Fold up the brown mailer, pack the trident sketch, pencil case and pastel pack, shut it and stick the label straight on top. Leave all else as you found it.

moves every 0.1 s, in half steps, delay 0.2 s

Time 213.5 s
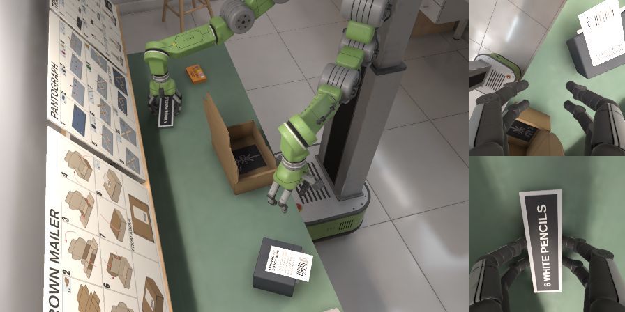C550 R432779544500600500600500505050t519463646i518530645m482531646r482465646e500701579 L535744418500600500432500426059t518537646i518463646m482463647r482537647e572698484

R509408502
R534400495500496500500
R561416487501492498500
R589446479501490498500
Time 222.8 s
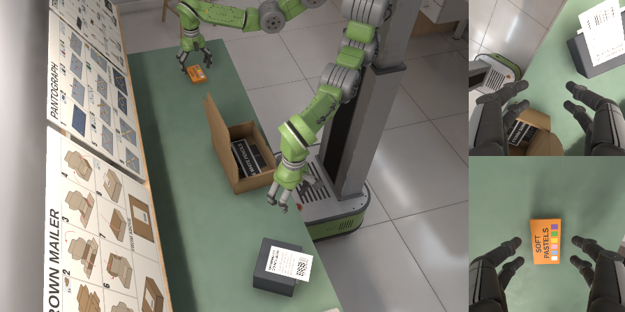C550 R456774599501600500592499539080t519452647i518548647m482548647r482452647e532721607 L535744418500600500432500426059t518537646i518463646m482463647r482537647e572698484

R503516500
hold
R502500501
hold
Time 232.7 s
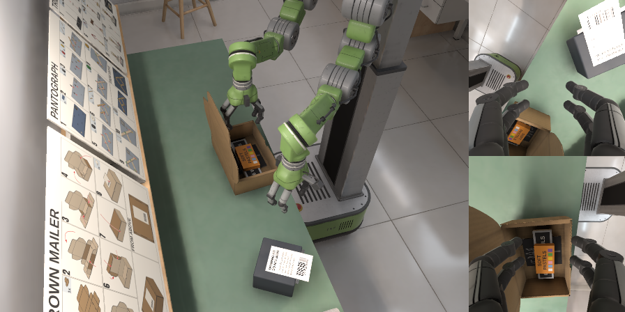C550 R501750509500600498595501530078t519453646i518547647m482547646r482453646e540713573 L535744418500600500432500426059t518537646i518463646m482463647r482537647e572698484

R472486610
R467486609
R459486604501502498500
R445486595498504499500
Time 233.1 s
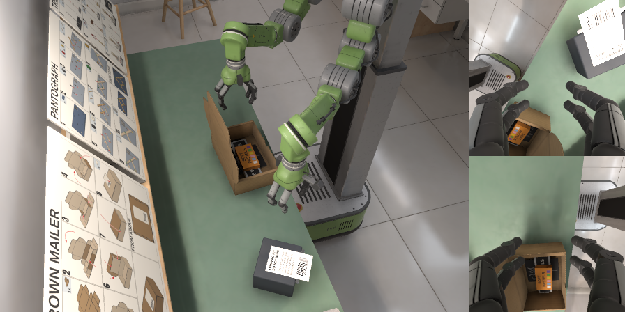C550 R497747528500600499595501530078t519453646i518547647m482547646r482453646e542712587 L535744418500600500432500426059t518537646i518463646m482463647r482537647e572698484

R430486585497504500500
R419488576496504502500
R413486571494504500500
R412486569494504500500
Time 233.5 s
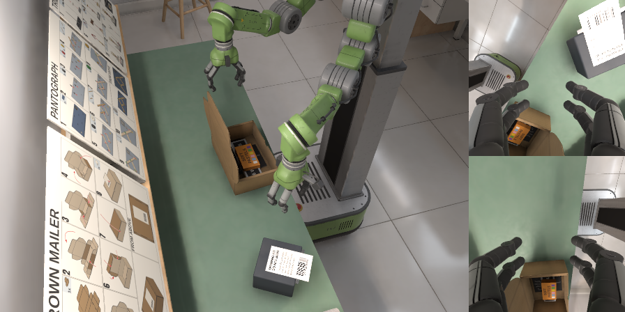C550 R482744548500600496596501527078t519453646i518547647m482547646r482453646e540710593 L535744418500600500432500426059t518537646i518463646m482463647r482537647e572698484

R412484567493504502500
R413484565493506502500
R412484567493506502500
R412484567493504502500
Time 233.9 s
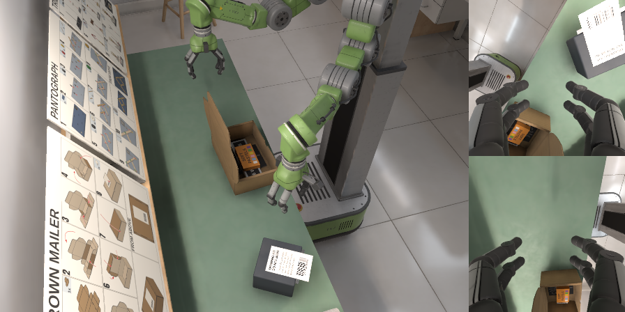C550 R466742559500600491597502525078t519453646i518547647m482547646r482453646e530708596 L535744418500600500432500426059t518537646i518463646m482463647r482537647e572698484

R413486565493504502500
R413484565493506502500
R413484565492506503500
R413484565492504503500
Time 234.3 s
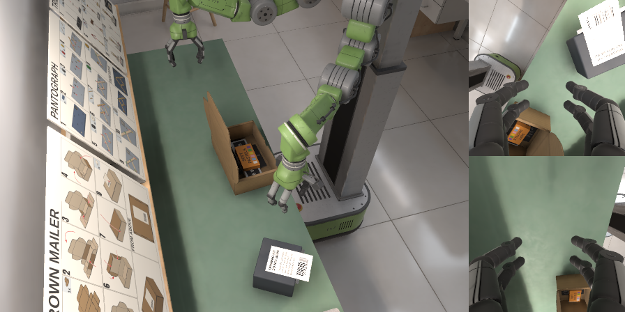C550 R446739574500599486598503521078t519453646i518547647m482547646r482453646e516703599 L535744418500600500432500426059t518537646i518463646m482463647r482537647e572698484

R432488552495504503500
R465492528
hold
hold
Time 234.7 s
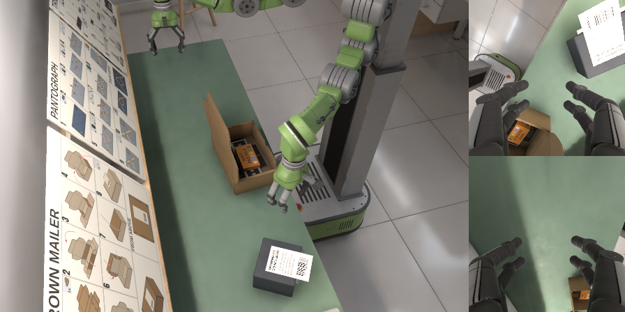C550 R431736584499598482598504518078t519453646i518547647m482547646r482453646e505699603 L535744418500600500432500426059t518537646i518463646m482463647r482537647e572698484

Re510456501
hold
hold
R503500500
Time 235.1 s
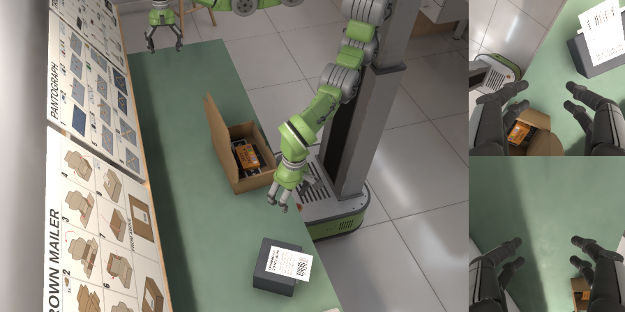C550 R432736584498598482598505518078t519453646i518547647m482547646r482453646e506699603 L535744418500600500432500426059t518537646i518463646m482463647r482537647e572698484

R503500500
hold
hold
hold
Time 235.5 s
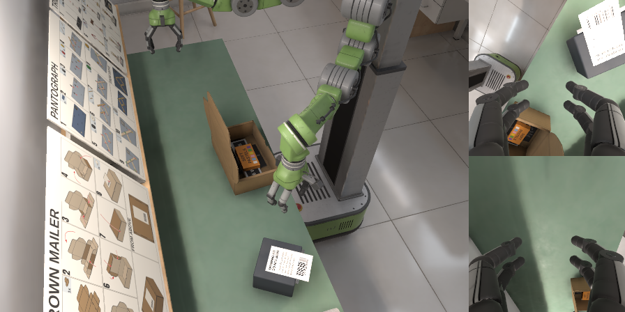C550 R432737583498598482598505518078t519453646i518547647m482547646r482453646e506699603 L535744418500600500432500426059t518537646i518463646m482463647r482537647e572698484

B499503500
B494511501
B488522502
B482534503
B477544503
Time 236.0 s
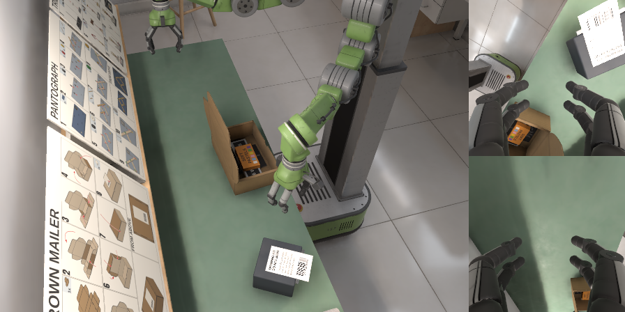C550 R433737582499598481598505518078t519453646i518547647m482547646r482453646e509699600 L536744417500600499432500426059t518537646i518463646m482463647r482537647e575698481

B472552504
B469557504
B468559504
B469559504
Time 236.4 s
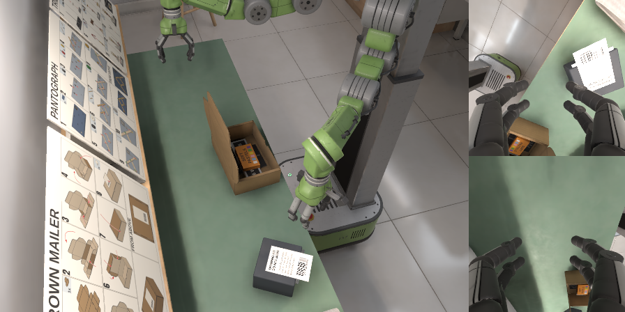C550 R448736564498598482598505519078t519453646i518547647m482547646r482453646e525699582 L553744400500600500433500426059t518537646i518463646m482463647r482537647e592698464

B471555504
B474549504
B478541503
B484531503
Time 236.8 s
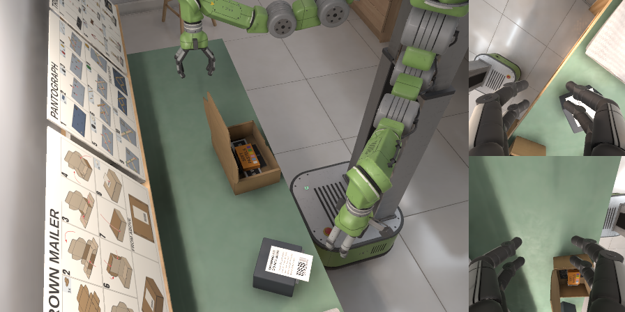C550 R467736543499598482598505520078t519453646i518547647m482547646r482453646e542699563 L574744380499600500434500425059t518537646i518463646m482463647r482537647e611698446

B490519502
hold
hold
hold
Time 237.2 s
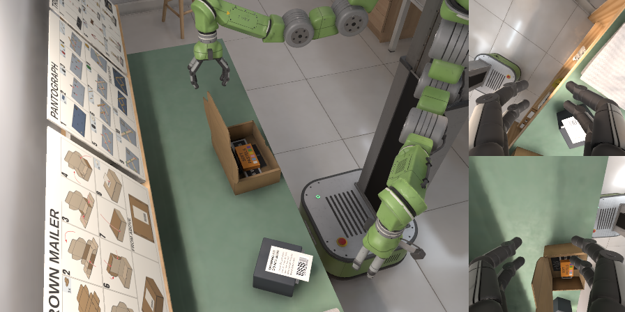C550 R476736532499598482598505521078t519453646i518547647m482547646r482453646e549699555 L584744370499600500434500424059t518537646i518463646m482463647r482537647e618698438

hold
hold
hold
hold
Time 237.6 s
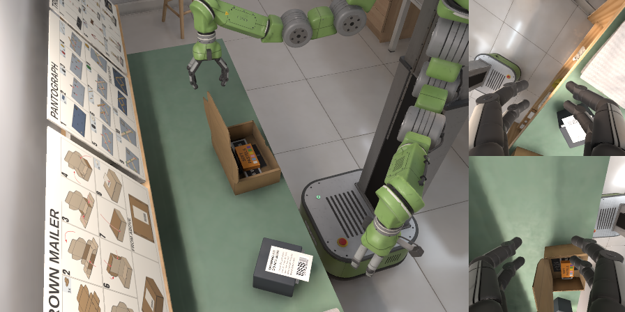C550 R475737534499598482598505521078t519453646i518547647m482547646r482453646e549699555 L583744372500600500434500425059t518537646i518463646m482463647r482537647e618698439

hold
hold
R500500500t500502500i500499500m500499500r500501500 L463494531502506501500t500499500i500501500m500501500r500499500
R502500494t500508500i500493500m500493500r500507500 L428490557502512504500m500502500r500498500
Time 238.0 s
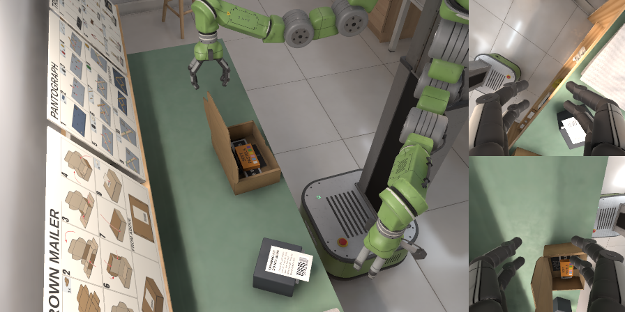C550 R476736533499598482598505521078t519453646i518547647m482547646r482453646e549699555 L584744371500600500434500424059t518537646i518463646m482463647r482537647e618698438

R505498491t500513500i500488500m500488500r500512500 L411488571503516505500t500490499i500514498m500514498r500486498
R505498491t500511500i500488500m500488500r500512500 L411488571505518507500t500498500i500502500m500502500r500498500
R504498493t500508499i500488499m500488499r500513499 L409488570505518507500t500492499i500510499m500511498r500489498
R504500493t500501500i500499500m500499500r500501500 L409488570505516507500t500502501i500497501m500496501r500503501
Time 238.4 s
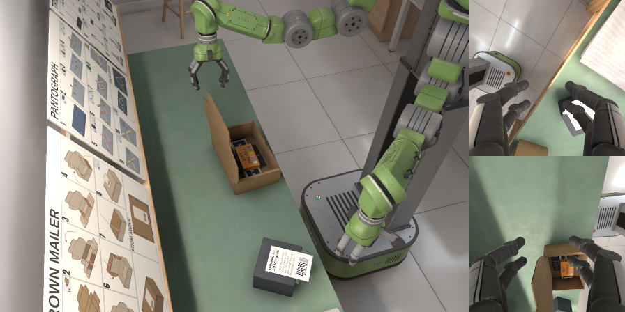C550 R476737532499598482598505521060t519463646i518539647m482539647r482461646e549700555 L569743382497600502428499430047t518532646i518470646m482470646r482530646e614698442

R504498493t500505499i500493499m500493499r500506499 L409488572505516507500
R505498491t500500501i500501501m500501501r500499501 L411488571505516507500
R505498491 L411490571505516507500t500501500m500498500r500503500
R505500491 L409488570505516507500
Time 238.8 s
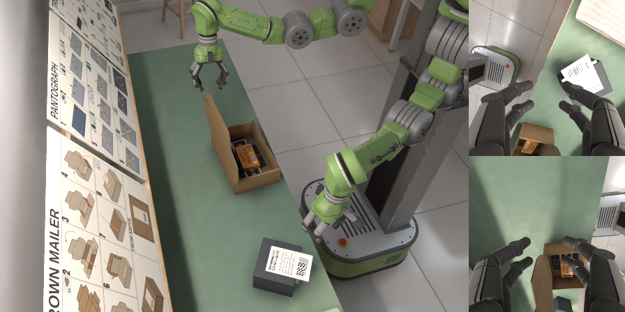C550 R476737530499598482598505521046t519469646i518531646m482531646r482469646e549700554 L548740398494600506420498440049t518533647i518468646m482468647r482532647e607698445

R505498491t500499500i500501500m500501500r500499500 L409488570505516507500
R503498490 L409488570505516507500
R502498491 L410490568505516507500
R504498493 L410488568505516507500
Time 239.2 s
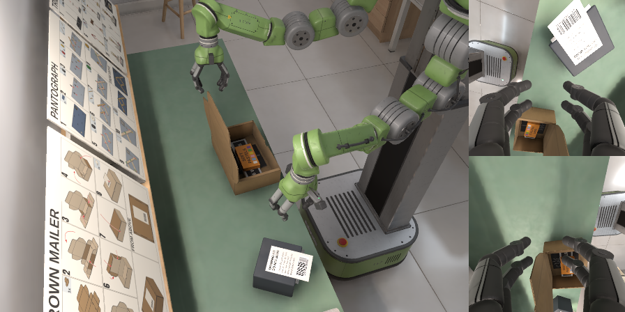C550 R477737528499598482598505521050t519467647i518533647m482533647r482467647e550700553 L531739411492599509414497449050t518533647i518468647m482467647r482533646e597697446

R505498491 L410488568505516507500
R505498491 L416488565503516508500
L448490542502510507500
L483496517502504504500
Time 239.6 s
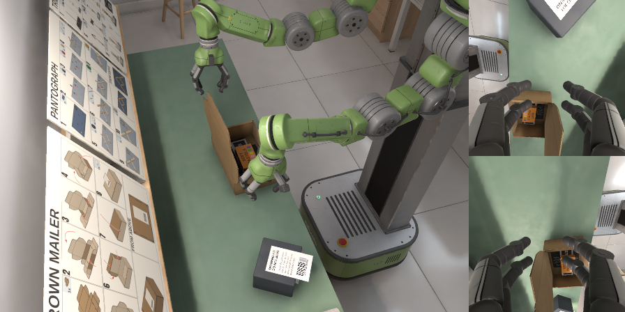C550 R477737525499598482598505521050t519467647i518533647m482533647r482467647e550700552 L510736426489599514408496460050t518533647i518467647m482467647r482533646e585694448

L502498501
R506498500
R503498497t500503500i500497500m500497500r500503500 L502498501t500497500i500503500m500503500r500497500
R497498479501496496500t500505500i500495500m500495500r500505500 L487500518500500497500t500495500i500505500m500505500r500495500
